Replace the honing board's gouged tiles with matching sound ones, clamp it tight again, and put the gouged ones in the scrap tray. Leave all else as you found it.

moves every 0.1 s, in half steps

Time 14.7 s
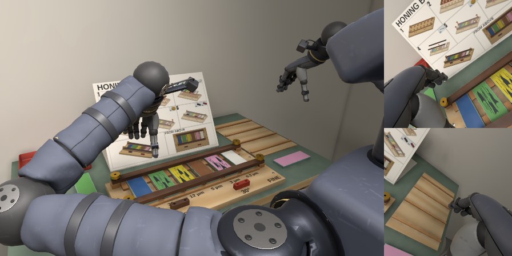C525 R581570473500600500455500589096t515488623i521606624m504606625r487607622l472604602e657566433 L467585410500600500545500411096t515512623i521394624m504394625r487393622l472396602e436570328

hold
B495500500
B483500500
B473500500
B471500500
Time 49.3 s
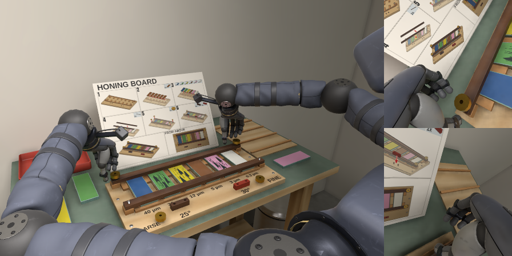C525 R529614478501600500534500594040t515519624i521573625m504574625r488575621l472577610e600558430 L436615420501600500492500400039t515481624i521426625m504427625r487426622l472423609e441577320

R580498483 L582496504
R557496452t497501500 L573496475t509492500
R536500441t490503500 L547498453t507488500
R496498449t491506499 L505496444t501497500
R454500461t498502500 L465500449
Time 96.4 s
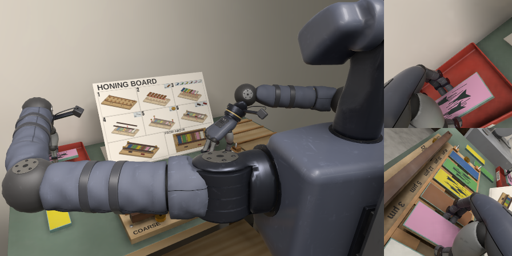C525 R519617445500600500413500450045t514517624i523576625m506576625r490543556l478542551e617570453 L384616445499600500550500413045t515483624i524423625m506423625r490457556l478459551e427576350

R503520497 L497530500
R502516499 L500530500
R500508500 L502528499
L502524499
L502514499
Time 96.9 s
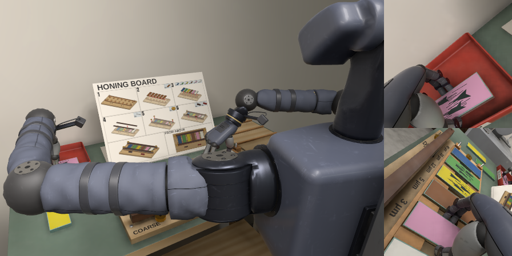C525 R519620444499600501413499451045t514517624i523576625m506576625r490543556l478542551e618572453 L383625445498600499550500413045t515483624i524423625m506423625r490457556l478459551e427577350

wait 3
R500502500t501511499i500495500m500495499 L500502500t501489499i500505500m500505499
Rt499500500i500500501m500499500 Lt500501500i500501500m500501500
Rt500499500i500502500m500502500 Lt500501500i500498500m500498500
Rt500497500i500503500m500503500 Lt500502500i500497500m500497500
Ri500502499 Li500498500m500498500
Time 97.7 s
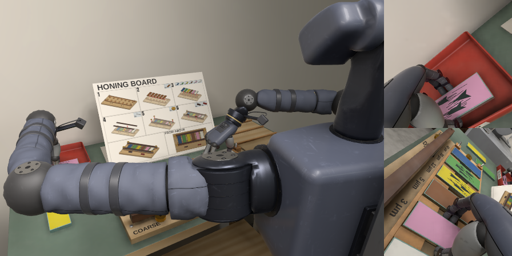C525 R519621444499600501413499451049t514514625i523579626m506578625r490543556l478542551e618572453 L383625445498600499550500413049t515485625i524422625m506421625r490457556l478459551e427577350

Rt500499500
R500496500 L500492500i500499500
R499484498m500502500 L500476500
R502470499 L503450495501502502500
R503458500500502500500r500498503l501498502 L511428483501508502500r500501502l500501502
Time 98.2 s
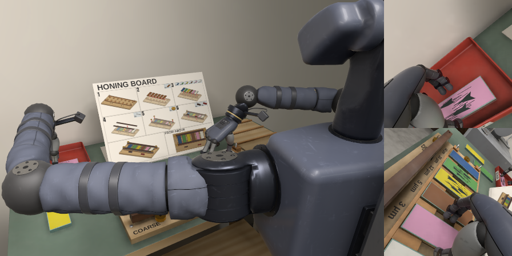C525 R519616444499600501413499451051t514513624i523579625m506580625r490543556l478542551e618571453 L384618444498600499549501413050t515486625i524421625m506421625r490457556l478459551e427576350

R514450504500510500500t501500500r500497504l500499503e514466498 L528426456500518500500r500502506l500502505
R529446510500520500500t501501500m500499500r500498507l501498506e536454496 L549446425499532498500r500501504
R545454517500532500500l500500504e557458494 L564470402499540498500r500503504
R559474521500542500500r500500504l500500502e575466489 L570488391500544497500r500502504l501501503e523482384
R566490526500548500500r500500502l500500502 L573498391500546497500e529488392
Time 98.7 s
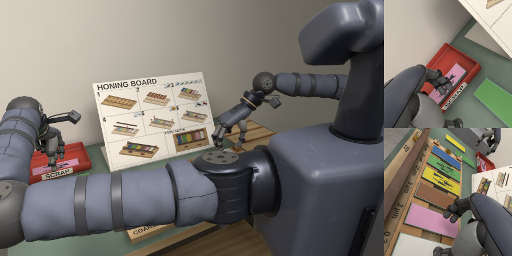C525 R530606448499600502403499476050t514514624i523579625m506579625r490540564l478540557e630561452 L399608421498600500518500402050t515486625i524421625m506421625r490461563l478461557e430571327

R567498527500550500500r500500502 L572500393499548496500l501501502e536496399
R566498526500548500500r500500502 L577502399499550496500r500500502l500500502
R566500526497548500500l500500501 L587502408499552496500r500499501
R566500526497548500500 L603500437499556496500r500499501
R567500527500548500500 L617500472499558496500r500499501
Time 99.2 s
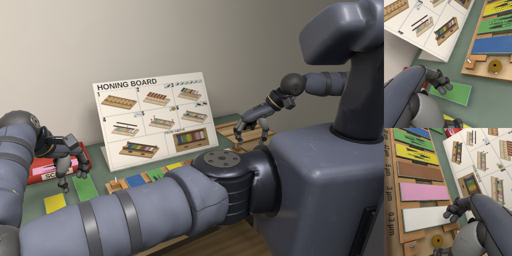C525 R548606455499600501402499522050t514514624i523579625m506579625r490540566l478540559e650555445 L423608399499600500471500404050t515486625i524421625m506421625r490460565l478461559e439570304

R566500528500548500500l501499501 L623500509499556498500
R564502527499550498500 L621502535499552498500
R564500527499550498500e545486470 L619502551499548498500
R564500527499548498500 L616502557499546498500
R564498527499548498500 L614500555500546497500
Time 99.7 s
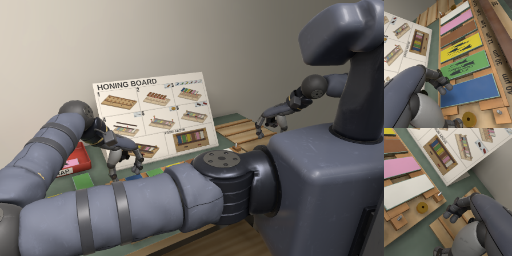C525 R566606463500600500423499563050t514514624i523579625m506579625r490540566l479539560e664552437 L455608410499600500431499428050t515486625i524421625m506421625r490460566l478461559e434571314

R563500525500546500500 L614500555500546497500
R558500522500542500500 L600506547500538497500
R547500518499536498500 L574518535500528500500
R534500513500526497500 L544526521500518500500
R523500509502518499500 L518530509
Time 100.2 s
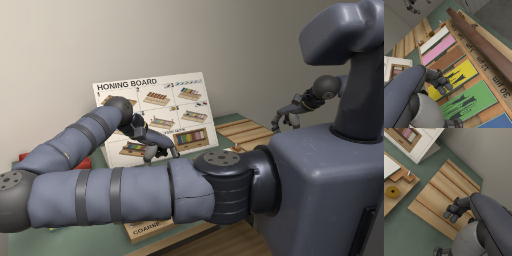C525 R579606468500600500447500585050t514514624i523579625m506579625r490540566l479539560e671553432 L475612419500600499413499450050t515486625i524421625m506421625r490460566l478461559e428573336

R514500504500510500500 L503524500
hold
hold
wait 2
R500498500
L498500501
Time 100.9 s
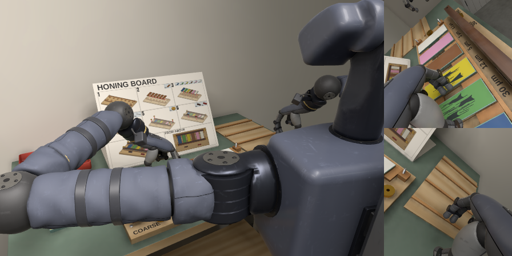C525 R580606468500600500450500586050t514514624i523579625m506579625r490540566l479539560e672554431 L475614419500600500414500450050t515486625i524421625m506421625r490460566l478461559e428573335

hold
hold
hold
L500514500
L500528500502500499500
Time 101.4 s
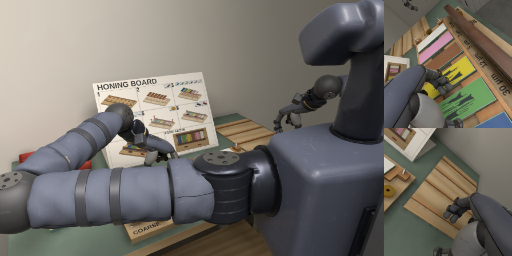C525 R580606468500600500450500586050t514514624i523579625m506579625r490540566l479539560e672554431 L475617419500600500414500450050t515486625i524421625m506421625r490460566l478461559e428573336

L500530500
L500524500
hold
L500504500
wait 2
Lt500495500i500505500m500504501
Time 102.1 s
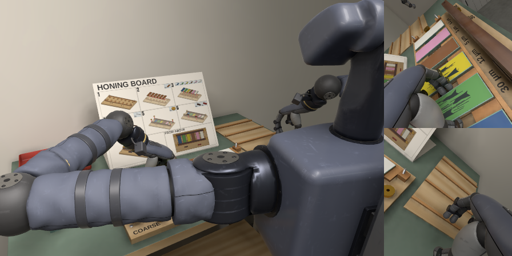C525 R580606468500600500450500586050t514514624i523579625m506579625r490540566l479539560e672554431 L475620419501600501414501450050t515486625i524421625m506422625r490460566l478461559e428573335

hold
Lt500499500i500505500m500499500
Lt500496499i500501500m500502499
Lt501487498i499504499m500505498r500500498l501499498
Lt501480497i499508499m500509498r500500497
L499492498t501479496i499509499m500510498l501499497
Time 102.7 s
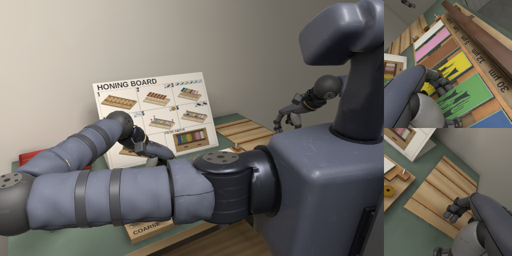C525 R580606468500600500450500586050t514514624i523579625m506579625r490540566l479539560e672554431 L475621419501600501414501450045t515484624i523423625m506423625r490460564l479461558e428573335

L500474500t501479496i499510499m500511498r500500497
L489454496500496500500r500500497l500500498
L469438485500490500500r500500497l500500498
L439444471500478500500r500500497l500500498
L409470454500468500500e520496418
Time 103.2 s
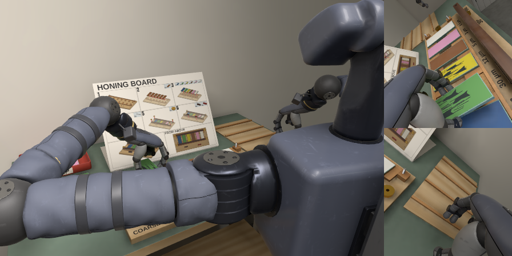C525 R580606468500600500450500586050t514514624i523579625m506579625r490540566l479539560e672554431 L468609416500600500418501443045t515483624i523424626m507424625r490460560l479460554e429571328

L390492446500462500500m499511497r500499497l500499498e529502407
L386498445500460500500
L386500445498460501500
L384498446498460501500r499499498l500499498
L382498459498456501500
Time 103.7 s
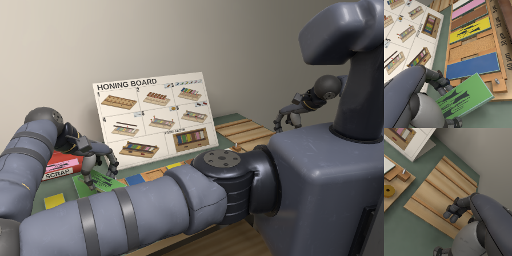C525 R580606468500600500450500586050t514514624i523579625m506579625r490540566l479539560e672554431 L437608402501600501445501417045t515483624i523424626m506424625r490459557l479459552e438571307

L378500480498452501500
L382500515500452500500r500498499e489504517
L394500555500452500500
L409498587500454503500
R501502502 L423500604500456503500
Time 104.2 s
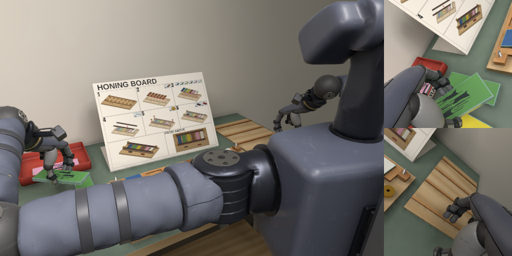C525 R580606468500600500450500586050t514514624i523579625m506579625r490540566l479539560e672553431 L405608411501600500490500401045t515483624i523424626m506424625r490457556l478458551e434571314

L432498612500458503500
L433498613500460503500
L435498615501460502500
L435498615501458502500
L435498615503458503500
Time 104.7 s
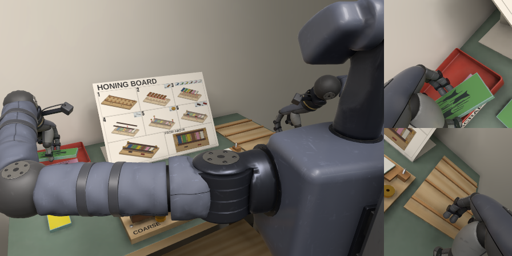C525 R580606468500600500450500586050t514514624i523579625m506579625r490540566l479539560e672553431 L388609437502600500525500403045t515483624i523424626m506424625r490457556l478458551e427573344

L436498614501460504500
L446506598500466503500
L462518573500476503500
L478528545501484504500
L491530521
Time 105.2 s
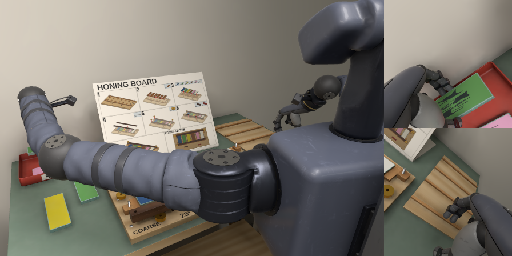C525 R580606468500600500450500586050t514514624i523579625m506579625r490540566l479539560e672553431 L374613459500600500550500414045t515483624i523424626m506424625r490457556l478458551e430574373

L501522507
L503510503
hold
hold
hold
hold
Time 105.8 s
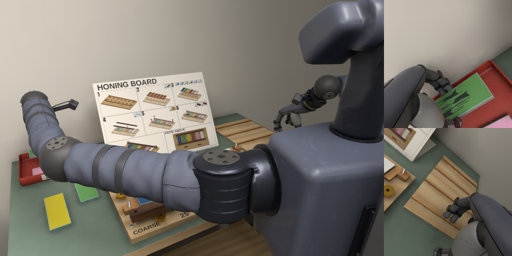C525 R580606468500600500450500586050t514514624i523579625m506579625r490540566l479539560e672553431 L374616460499600501550501414045t515483624i523424626m506424625r490457556l478458551e431576373

L502510499503502500500
L503522497e495504488
L502530496e497504490
L502528499
L503528500
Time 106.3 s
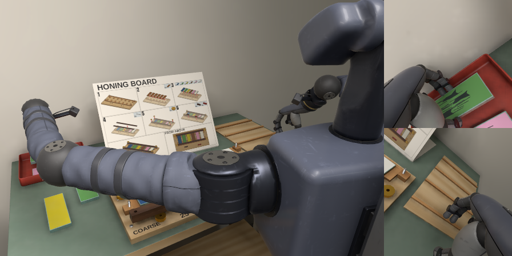C525 R580606468500600500450500586050t514514624i523579625m506579625r490540566l479539560e672554431 L375622459499600502550502413045t515483624i523424626m506424625r490457556l478458551e430577371

L500524500
L500518500500500500500
hold
hold
Lt500485498i500508499m500508498
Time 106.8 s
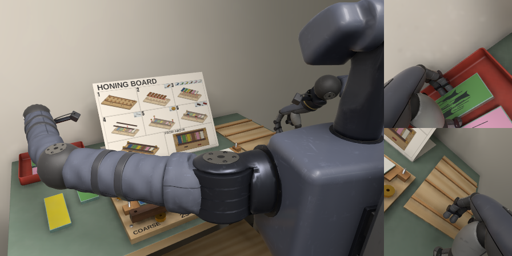C525 R580606468500600500450500586050t514514624i523579625m506579625r490540566l479539560e672554431 L375625459499600502550502413044t515483624i523424626m506424625r490457556l478458551e430579371

Lt500495500i500503500m500503500
Lt500501500i500499500m500499500
Lt500502500i500498500m500498500
Lt500502500i500497500m500497500
Li500498500
L498500501
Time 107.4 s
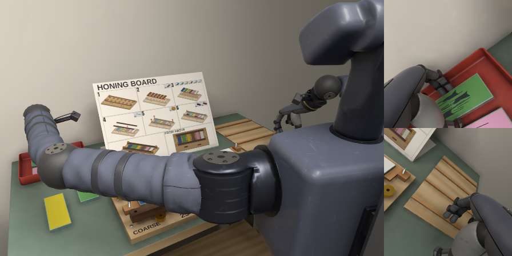C525 R580606468500600500450500586050t514514624i523579625m506579625r490540566l479539560e672554431 L375625459499600502550502413049t515486624i523421626m506423626r490457556l478458551e430579371

L498488501
L500468500500502500500t500502500
L505442496500506500500t500501500m500498500
L514428486500514500500t501500500r500501502l500501501
L533436467500534500500t500499500r500502506l501502506
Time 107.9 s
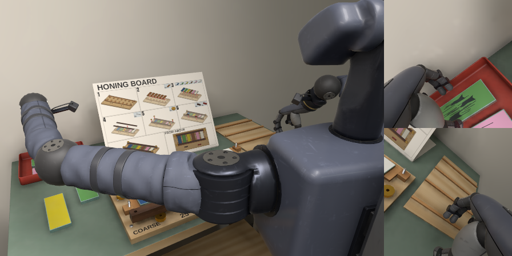C525 R580606468500600500450500586050t514514624i523579625m506579625r490540566l479539560e672554431 L376614458499600502545502411052t515487624i523420626m506420626r490457556l478459551e430575369

L548454452500552500500r500502504l500501504
L557478444500562500500m500501500r500503504l500501503
L560494444499566498500r500502504l500500502
L562500443497566500500
L562500443499566498500
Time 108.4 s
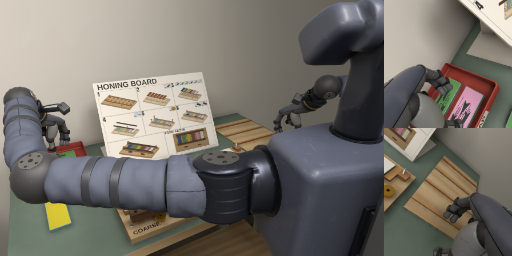C525 R580606468500600500450500586050t514514624i523579625m506579625r490540566l479539560e672554431 L391608444499600502492502400051t515486624i523420626m506421626r490461563l478460556e427575354

L560500441499566498500r500500502l500500502
L560500441499566498500
L562502443499566498500
L562502443499564498500r500499501l501500501
L560506444499564498500
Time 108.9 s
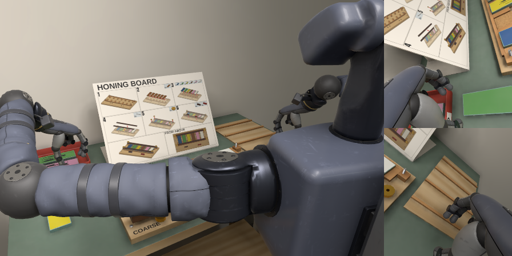C525 R580606468500600500450500586050t514514624i523579625m506579625r490540566l479539560e672554431 L407608429499600502436501423050t515486624i523420626m506421626r490460565l478460559e427574344

L556514448496560498500
L539534465496542498500
L520550480499522498500
L509548492l500501501
L503534497499502498500
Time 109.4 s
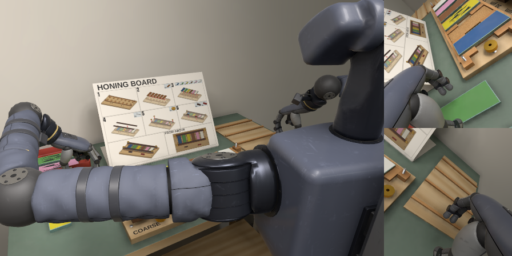C525 R580606468500600500450500586050t514514624i523579625m506579625r490540566l479539560e672554431 L416616420499600501415500447050t515486624i523420626m506421626r490460566l479460559e427574341

L502518499
hold
hold
L500500500
L500502500t500501500i500499500m501498500
L500516500
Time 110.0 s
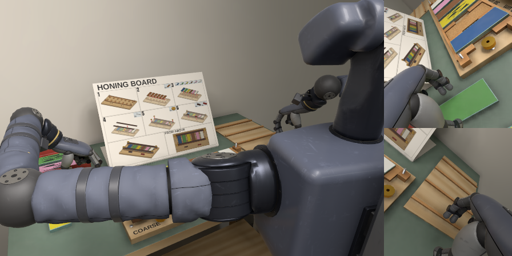C525 R580606468500600500450500586050t514514624i523579625m506579625r490540566l479539560e672554431 L416620420500600500415500448051t515487624i523420626m506420626r490460566l479461560e427575341

L500528497
L500532497
L500528500
L500516500
L500504500
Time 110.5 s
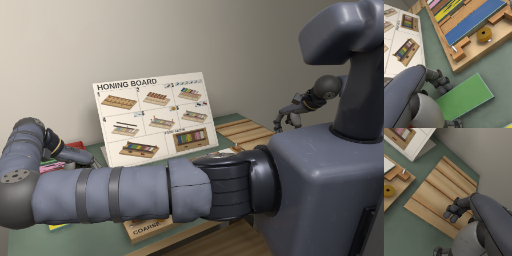C525 R580606468500600500450500586050t514514624i523579625m506579625r490540566l479539560e672554431 L416626420500600500415500448052t515487624i523420626m507419626r490460566l479461560e427575341

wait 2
Lt500495500i500505500m500506500
hold
Lt500495500i500505500
Li500502499m499502499
Lt501489498i500505499m499505498r500500498l500499498
Lt501481496i499509498m499509497r500500497l501500497
